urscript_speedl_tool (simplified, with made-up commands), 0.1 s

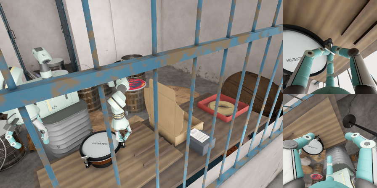R -418 417 495, 1 100 0, -93 1 36, 91, tips 0 -54 146, 47 27 147, -47 26 147. L -148 672 755, 1 100 0, 98 -1 18, 5, tips 0 14 145, 4 -6 142, -9 -3 143. Base. Camera 822, -3 46 89, 100 6 0

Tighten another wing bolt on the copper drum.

right: speedl(in_tool([0.000, 0.000, 0.000, 0.00, 0.00, 0.00]), a=5)
right: rq_move(90)
right: set_thumb([0.000, 0.000, 0.000])
right: set_index([0.000, 0.000, 0.000])
right: set_middle([0.000, 0.000, 0.000])
left: speedl(in_tool([0.004, -0.007, 0.001, -0.01, -0.02, 0.72]), a=5)
left: rq_move(238)
left: set_thumb([0.000, 0.000, 0.000])
left: set_index([0.010, -0.005, 0.005])
left: set_middle([-0.014, -0.005, 0.003])
set_base([0.000, 0.000, 0.00])
